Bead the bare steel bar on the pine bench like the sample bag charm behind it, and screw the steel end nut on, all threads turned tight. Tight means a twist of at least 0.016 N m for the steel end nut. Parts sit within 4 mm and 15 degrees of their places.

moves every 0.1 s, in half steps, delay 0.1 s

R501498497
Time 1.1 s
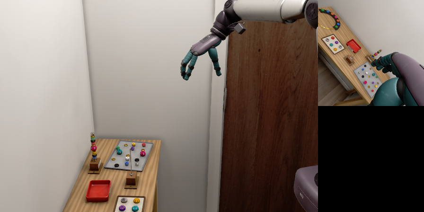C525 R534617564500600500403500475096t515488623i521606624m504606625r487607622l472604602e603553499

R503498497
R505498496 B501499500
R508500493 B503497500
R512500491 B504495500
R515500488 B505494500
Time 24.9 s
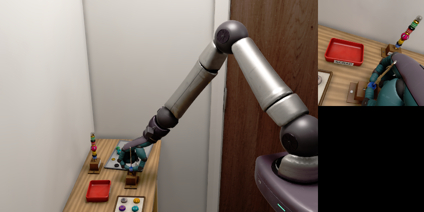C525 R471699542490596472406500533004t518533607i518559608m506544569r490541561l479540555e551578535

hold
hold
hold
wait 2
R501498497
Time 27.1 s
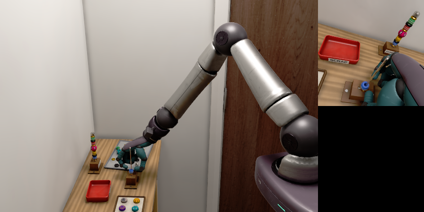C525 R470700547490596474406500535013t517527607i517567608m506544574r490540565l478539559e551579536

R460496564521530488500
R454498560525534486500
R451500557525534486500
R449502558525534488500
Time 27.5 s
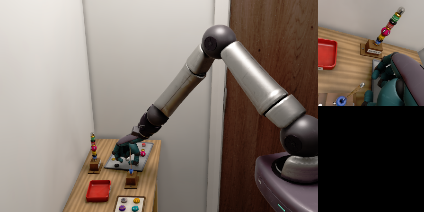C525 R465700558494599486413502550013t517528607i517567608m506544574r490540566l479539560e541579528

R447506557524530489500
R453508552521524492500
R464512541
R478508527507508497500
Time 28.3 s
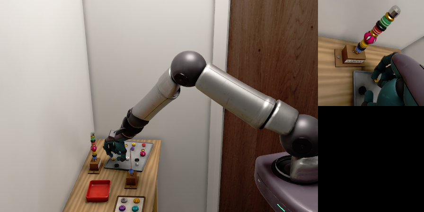C525 R454703570500600500424500565013t517528607i517567608m506544574r490540566l479539560e518591504

hold
R504510499
R504520499
R506532498
R504536499
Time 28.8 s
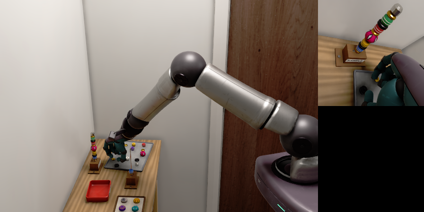C525 R455704570500600500424500565013t517528607i517567608m506544574r490540566l479539560e518592504

R504532499
R502524499
R502514499
hold
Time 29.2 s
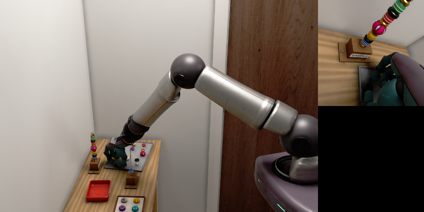C525 R455710570500600500424500565013t517528607i517567608m506544574r490540566l479539560e518594508

hold
hold
hold
Rt501505500i501495500
hold
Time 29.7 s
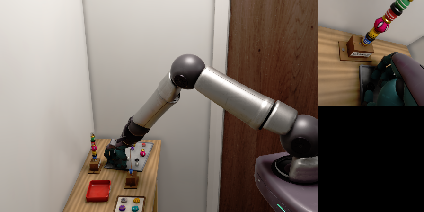C525 R455711570500600500424500565013t517528607i517567608m506544574r490540566l479539560e518595509

Rt500504500i500495500
Ri501495500
Ri501495500
Rt500498500i500497500
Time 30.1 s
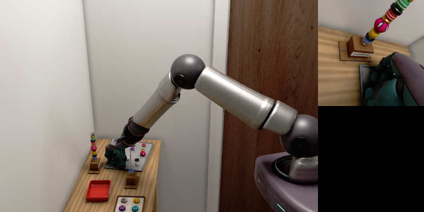C525 R455711570500600500424500565005t517532607i518561608m506544574r490540566l479539560e518595509

Rt501500498i500499498m500500499r500500499l500500499
Rm500500497r500500497l500500498
R503490497t500503499i500497499l500500497
R505474496m500500497r500500497
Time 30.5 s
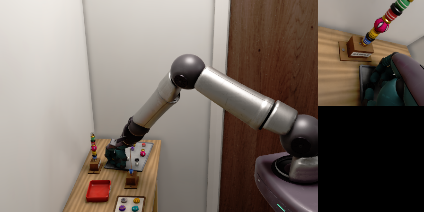C525 R455711570500600500424500565006t518531606i518560607m506544573r491540564l479539558e518595509

R510446488500496500500m500500497l500500498
R516416475500490500500m500500497r499501498l500501498e525434469
R524390461500480500500e544408470
R531376447500472500500e562394472
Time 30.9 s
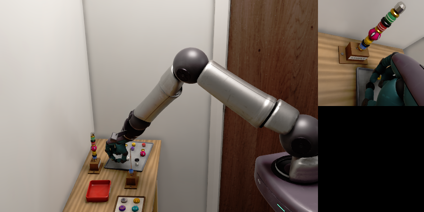C525 R456702568500600500422500562005t518532607i518559608m507544569r490540562l479540556e520589506

R539374438500464500500e576390474
R544376430500462500500
R549386421500462500500
R553400414500466500500
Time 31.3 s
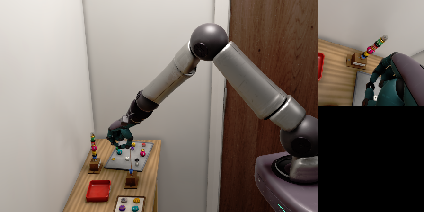C525 R462682558500600500412499547005t518532607i518559608m507544569r490541561l478540555e531572502

R552424416499474498500
R545452427499484498500
R531478447
R518492470500496500500
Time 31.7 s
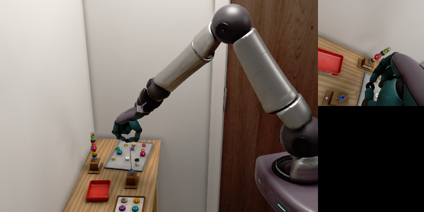C525 R469670545500600501406500534005t518532607i518559608m507544568r490541561l478540555e544559496

hold
hold
hold
hold
R504510499
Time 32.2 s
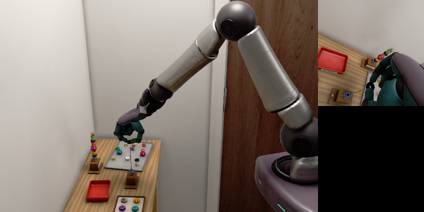C525 R471670543500600501406500533005t518532607i518559608m507544569r490541561l478540555e546557495

R504520500498500501500
R504524500
R503522501
R502520499
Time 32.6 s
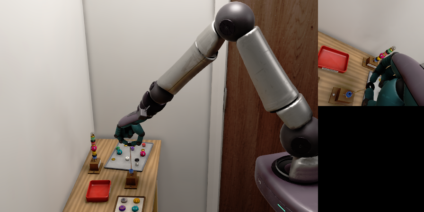C525 R471673543500600500406500533005t518532607i518559608m507544568r490541561l478540555e546558497

R503520501
R502526499496500501500
R503536501491500504500
R503544501483500506500e499526560
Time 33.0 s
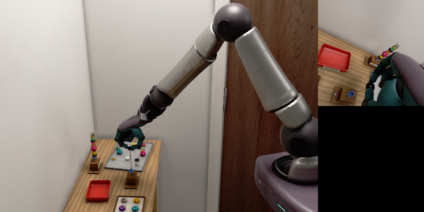C525 R471677543499600499406500533005t518532607i518559608m507544569r490541561l478540555e545559501

R505550502478500509500
R503550503472500511500
R503550503470500511500
R503556503474500510500
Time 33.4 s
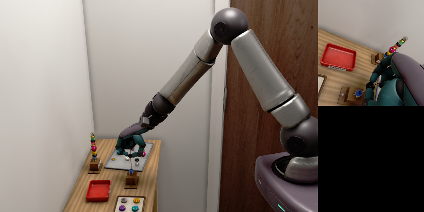C525 R471685543496599486406500533005t518532607i518559608m507544569r490541561l478540555e545564511

R503560501478500509500
R504556500485500506500
R504546499
R502528499
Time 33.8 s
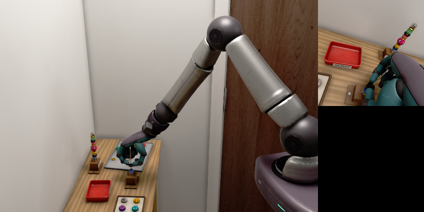C525 R471694543492596475406500533005t518532607i518559608m507544568r490541561l478540555e544572522

hold
hold
hold
hold
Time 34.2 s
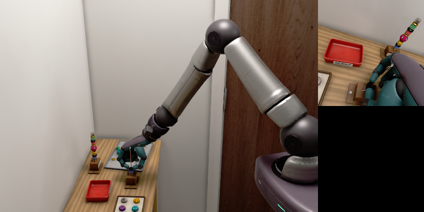C525 R471697543491596474406500533005t518532607i518559608m507544568r490541561l478540555e543574524

Rt500501499i501498499
Rt500499500i500499500
Rt500497500i500502500
Rt500495500i499505500
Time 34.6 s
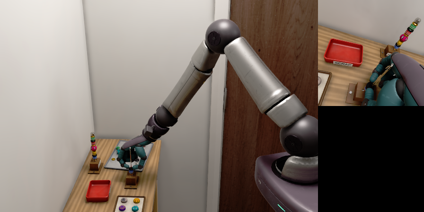C525 R471697543491596474406500533005t518531607i518559609m506544568r490541561l478540555e543574524

Rt500497500i499507500m500500501r500500501l500500501
Rm500500503r500500502l500500502
Ri500502499m500500504
Rm500500504r500500502l500500502
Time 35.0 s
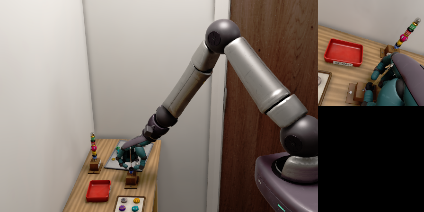C525 R471697543491596474406500533012t518528607i517566608m506544570r490541563l478540557e543574524

R505498509r500500502
R507496525m500500502r500500502
R510496554502504499500r500500502
R508498584506510498500l501499501
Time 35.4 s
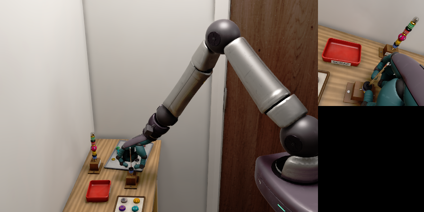C525 R471697545491596474406500533012t518528607i518566608m506544574r490540565l478540558e544574525

R506500613509520495500
R503502632514530491500
R499504637517536489500
R495504639521540488500l500500501
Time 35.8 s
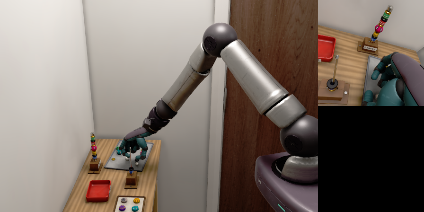C525 R472697563492598480410502544012t518528607i518566608m507544574r490540566l479539559e542577526

R495506639521542488500
R494508641521544488500
R493510640521542488500
R492514636519536488500
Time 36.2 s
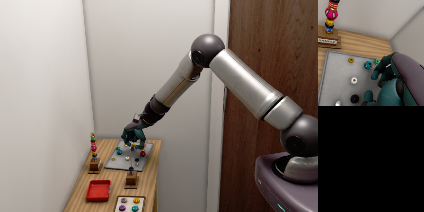C525 R471699586496600491423502563012t518528607i518566608m506544574r490540566l478539560e533584523

R491518617514528492500
R494520590509516495500
R499516558506508498500e478560510
R501510532
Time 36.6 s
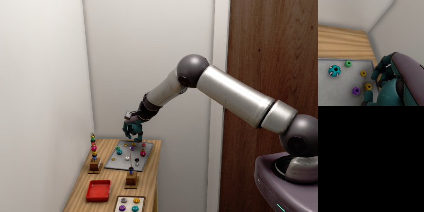C525 R469702605500600499433501574012t518528607i518566608m506544574r490540566l478539560e523599521

hold
hold
R502498499
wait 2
R501508497
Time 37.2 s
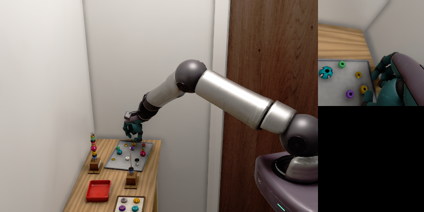C525 R469703608500600500433500574012t518528607i518566608m506544574r490540566l478539560e522603522

R503518497
R503528497
R503534497
R504532499
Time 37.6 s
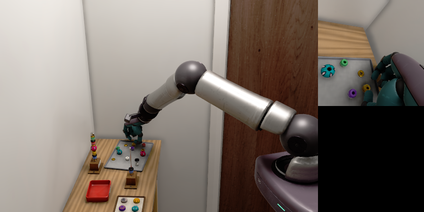C525 R469706607500600500433500574012t518528607i518566608m506544574r490540566l478539560e522604523

R504524499
R502514499
hold
hold
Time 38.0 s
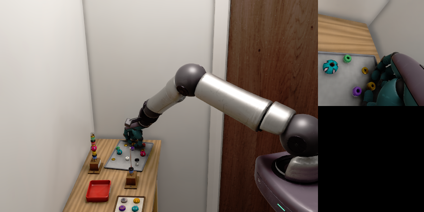C525 R469710607500600500433500574012t518528607i518566608m506544574r490540566l478539560e522607524

hold
hold
Rt500505499i501495500
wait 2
Rt500502500i500495500
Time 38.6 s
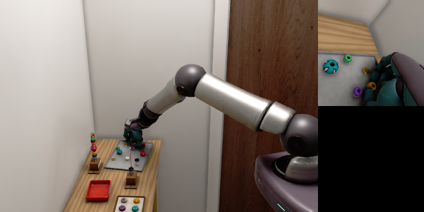C525 R469711607500600500433500574007t518531606i518562608m506544574r490540566l478539560e522607525

Ri500495500
Rt500498500i500498500
Rt500500499i500499499m500500499r500500499l501500499
Rm500500497r500500497l501500497
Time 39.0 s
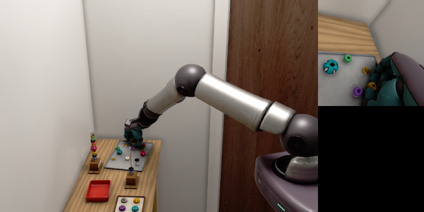C525 R469711607500600500433500574004t518532607i518559608m507544574r490540566l478539560e522607524

R502490495t500503499i500498499
R503474490m500500497r500500497
R502452471500498500500m500500497r500500497l500500498
R504432447500494500500r500501498
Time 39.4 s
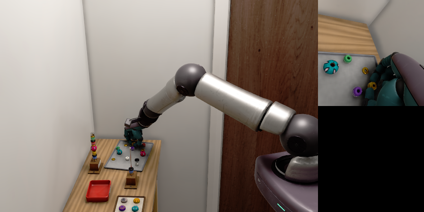C525 R469710607500600500433500574004t518533606i518559608m507544571r490540563l479539557e522606524

R504418419500486500500r500501498l500501498
R503414396500478500500m500500499
R505414383500470500500e544384453
R506418374500466500500
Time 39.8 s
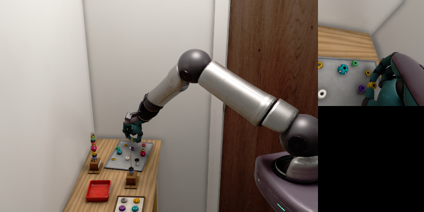C525 R469698596500600500429500570003t518533606i518559608m507544569r490541561l479540555e524592518

R504422370500462500500
R505424367499460498500
R505426367499462498500
R505428367499462498500
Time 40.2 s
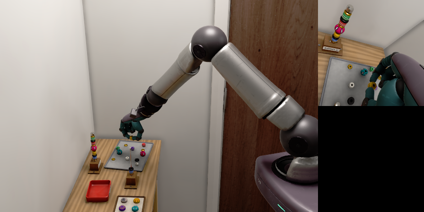C525 R470686576500600501417499555003t518533606i518559608m507544568r490541561l479540555e534574511

R504432370498466501500
R505436372498472501500
R504448387498480501500
R504464409500488500500e524464446
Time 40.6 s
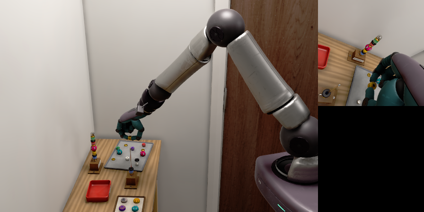C525 R470675556500600501408500538003t518533606i518559608m507544568r490541561l479540555e543562503

R504480438e513480461
hold
R503496486
hold
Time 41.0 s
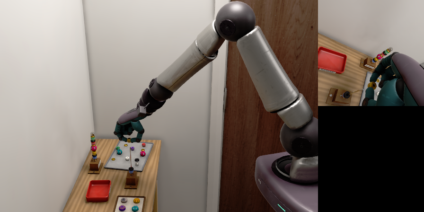C525 R471670544500600501406500533003t518533606i518559608m507544568r490541561l479540555e546557496

hold
hold
R504508499
R504518499498500501500
R504524499
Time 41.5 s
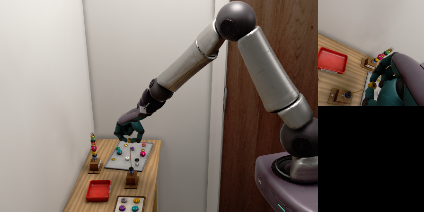C525 R471670543500600501406500533003t518533606i518559608m507544568r490541561l479540555e546557495

R503524497
R504520499
R504518499
R502520499
